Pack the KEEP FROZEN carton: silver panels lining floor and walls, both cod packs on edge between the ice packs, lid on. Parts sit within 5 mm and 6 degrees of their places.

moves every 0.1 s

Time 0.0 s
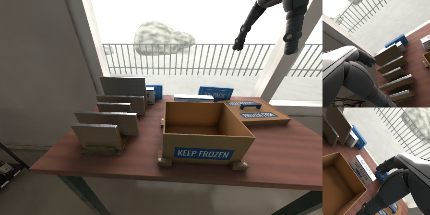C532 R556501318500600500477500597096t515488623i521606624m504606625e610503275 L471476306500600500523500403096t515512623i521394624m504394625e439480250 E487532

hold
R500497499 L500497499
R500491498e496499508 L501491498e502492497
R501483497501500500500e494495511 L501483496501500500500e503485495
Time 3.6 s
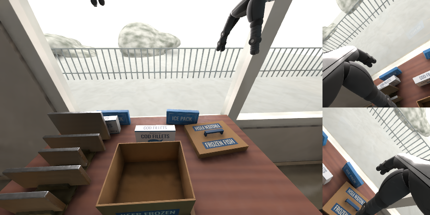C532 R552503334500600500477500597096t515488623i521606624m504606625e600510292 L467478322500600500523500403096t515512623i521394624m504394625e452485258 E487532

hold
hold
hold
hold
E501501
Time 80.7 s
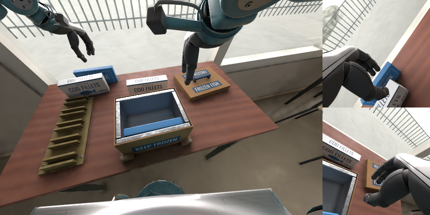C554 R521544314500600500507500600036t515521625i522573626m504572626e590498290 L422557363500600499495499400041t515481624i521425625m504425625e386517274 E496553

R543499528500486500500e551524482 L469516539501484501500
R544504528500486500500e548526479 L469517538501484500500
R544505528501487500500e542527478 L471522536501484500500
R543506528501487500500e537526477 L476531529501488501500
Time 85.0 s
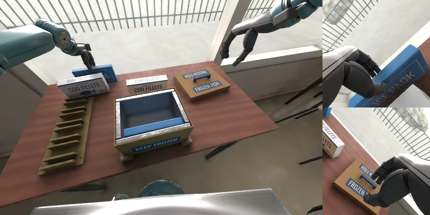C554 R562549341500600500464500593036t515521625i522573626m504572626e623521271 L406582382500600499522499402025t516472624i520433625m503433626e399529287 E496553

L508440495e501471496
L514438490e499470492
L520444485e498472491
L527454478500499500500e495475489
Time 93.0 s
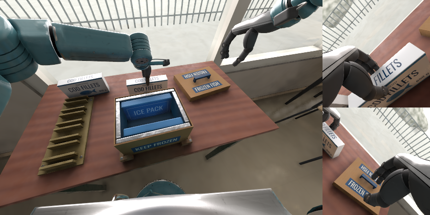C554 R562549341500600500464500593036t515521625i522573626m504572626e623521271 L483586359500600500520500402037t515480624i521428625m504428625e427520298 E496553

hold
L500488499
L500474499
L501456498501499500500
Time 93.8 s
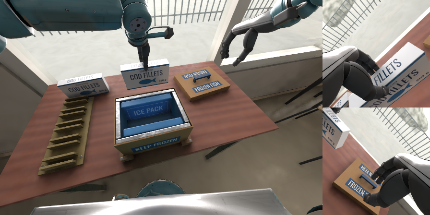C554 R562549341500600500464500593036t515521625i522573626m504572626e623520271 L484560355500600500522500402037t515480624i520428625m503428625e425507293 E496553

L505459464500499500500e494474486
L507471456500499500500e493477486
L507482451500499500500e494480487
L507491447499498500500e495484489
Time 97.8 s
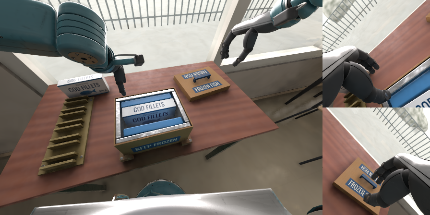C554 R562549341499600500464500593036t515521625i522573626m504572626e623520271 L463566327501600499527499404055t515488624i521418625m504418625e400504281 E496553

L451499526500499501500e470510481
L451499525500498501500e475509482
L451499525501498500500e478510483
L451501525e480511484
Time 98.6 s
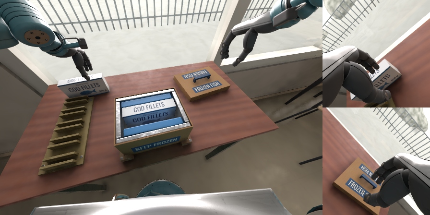C554 R562549341500600500464500593036t515521625i522573626m504572626e623520271 L421567349500600499530499405055t515488624i521418625m504419625e382514268 E496553

L452508525e496509499
L454514525501499500500e498508501
L458520522
L472524514
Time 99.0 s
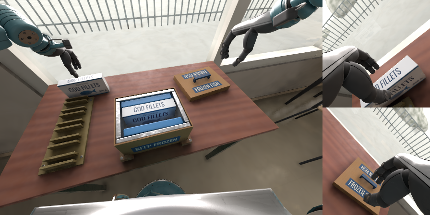C554 R562549341500600500464500593036t515521625i522573626m504572626e623520271 L402573359500600500532500405055t515488624i521418625m504419625e381518269 E496553

L486523507
L496515502
L500506501500500500500
hold
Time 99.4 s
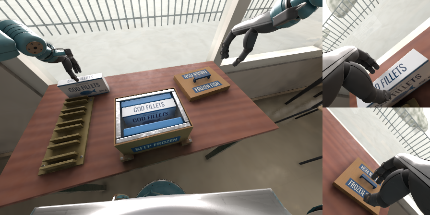C554 R562549341500600500464500593036t515521625i522573626m504572626e623520271 L398580361500600500532500405055t515488624i521418625m504419625e381521270 E496553

L500499500
L500500500
L500506500
L501512501
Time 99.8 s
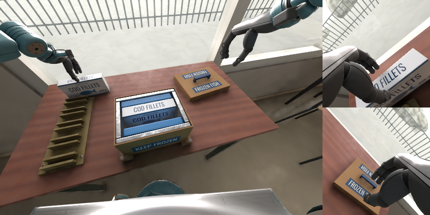C554 R562549341500600500464500593036t515521625i522573626m504572626e623520271 L398581361500600500532500405055t515488624i521418625m504419625e381522270 E496553

L500515501
L500515500
L500509500
hold
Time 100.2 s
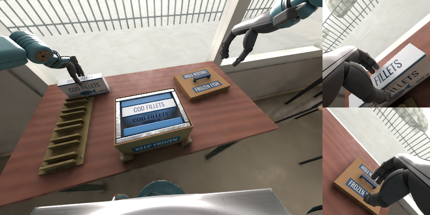C554 R562549341500600500464500593036t515521625i522573626m504572626e623520271 L398586361500600500532500405055t515488624i521418625m504419625e381524270 E496553

L500500500
Lt500497500i500503500m500503500
Lt500495500i500505500m500505500
Lt500495500i500505500m500505500
Lt500496500i500505500m500505500
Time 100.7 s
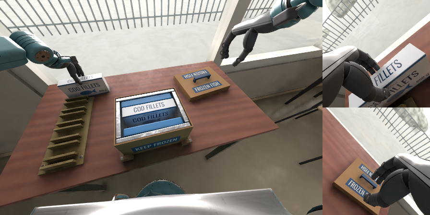C554 R562549341500600500464500593036t515521625i522573626m504572626e623520271 L398586361500600500532500405046t515484624i521423625m504424625e381524270 E496553

Lt500496500i500504500m500505500
Li500504500m500505500
Lt500496500i500504500m499500500
Li500502500m500502500
Lt501484497i500509498m500506498
Lt502474493i500517496m501511497
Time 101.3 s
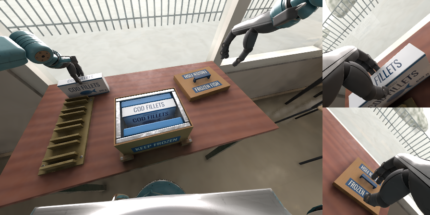C554 R562549341500600500464500593036t515521625i522573626m504572626e623520271 L398586361500600500532500405038t515479624i521427625m504427625e381524270 E496553

Lt502471491i500519495m500512496
Lt502470491i499520495m500513496
Li499520495
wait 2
L500487499
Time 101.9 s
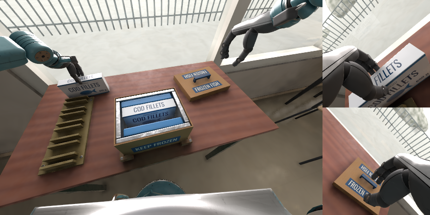C554 R562549341500600500464500593036t515521625i522573626m504572626e623520271 L398586361500600500532500405037t515479624i521427625m504427625e381524270 E496553

L502472499
L506453498501501501500e501480496
L512445493e502477494
L520442488500501501500e503477495
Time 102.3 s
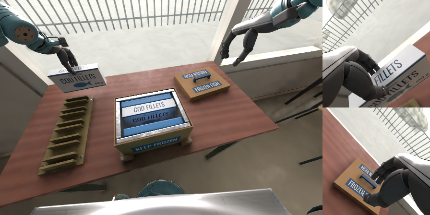C554 R562549341500600500464500593036t515521625i522573626m504572626e623520271 L402568359499600500531500405037t515479624i521428625m504427625e381518268 E496553

L527448484499501501500e504478495
L535456479499502501500e505479496
L540465475e505481496
L544473473500501501500e507483499
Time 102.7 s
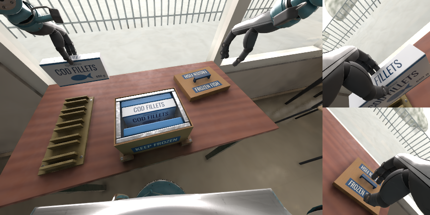C554 R562549341500600500464500593036t515521625i522573626m504572626e623520271 L416551350498600499529500404037t515479624i521428625m504427625e383509266 E496553

L546479472500501501500e509482500
L547485471499501501500e511482502
L548488470499501501500e514482505
L549491470499501501500e517482507
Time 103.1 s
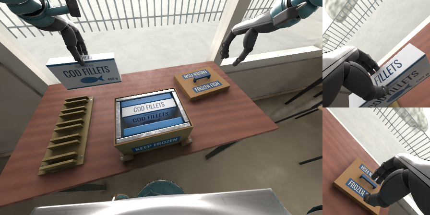C554 R562549341500600500464500593036t515521625i522573626m504572626e623520271 L436546337496600499528500404037t515479624i521428625m504427625e387502267 E496553

L549494470499501501500e520482509
L549497470499502501500e524482511
L549498469e527481511
L549498469500501501500e531481512
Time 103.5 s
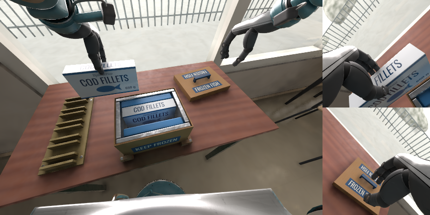C554 R562549341500600500464500593036t515521625i522573626m504572626e623520271 L457545324494600499526500403037t515479624i521428625m504427625e397495271 E496553

L549498470500501501500e535481512
L550499470499501501500e539482512
L548499470499501501500e541483510
L543499473e539485507
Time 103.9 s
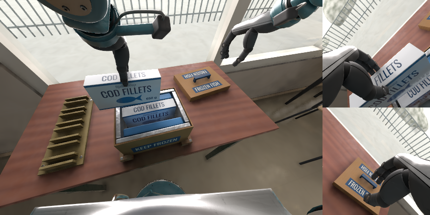C554 R562549341500600500464500593036t515521625i522573626m504572626e623520271 L477546312493600499524500403037t515479624i521428625m504427625e413487276 E496553

L537499477499501500500e535488504
L532499480e531491503
L528499483e528493502
L523500486e525495501
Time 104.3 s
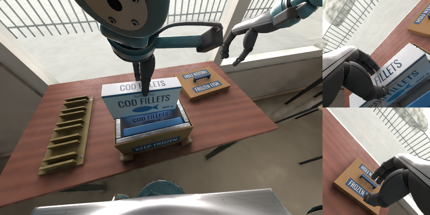C554 R562549341500600500464500593036t515521625i522573626m504572626e623520271 L490546304493600498524500403037t515479624i521428625m504427625e427483278 E496553

L519502488e521496500
L511501493
L504499497
hold
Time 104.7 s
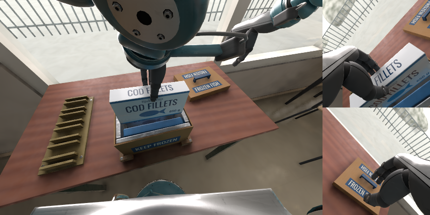C554 R562549341500600500464500593036t515521625i522573626m504572626e623520271 L494547301493600498524500403037t515479624i521428625m504427625e432482278 E496553

hold
L500503501499501501500
L500507503498501502500
L500510502
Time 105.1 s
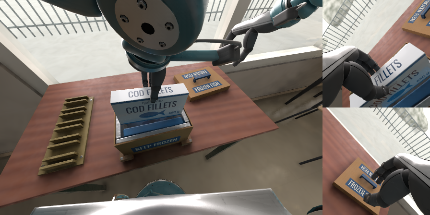C554 R562549341500600500464500593036t515521625i522573626m504572626e623520271 L494550302491600496523498403037t515479624i521428625m504427625e433483279 E496553

L500510501
L500512500
L499514500
L498518499500500498500
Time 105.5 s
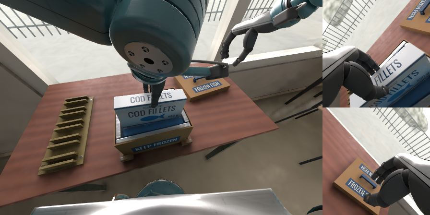C554 R562549341500600500464500593036t515521625i522573626m504572626e623520271 L494556302491600496523498403037t515479624i521428625m504427625e434485281 E496553

L496522498501500497500
L494525498501500495500
L494526499501500495500
L496527499501500497500e501511508
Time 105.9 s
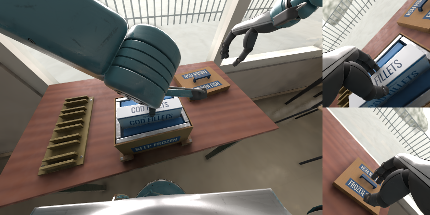C554 R562549341500600500464500593036t515521625i522573626m504572626e623520271 L492568301498600497523498403037t515479624i521428625m504427625e432490285 E496553

L499527499e507510508
L501522499e508510508
L500518500t502476494i499515497m501509498e507508506
L499509500t500492499i500505499m500503499
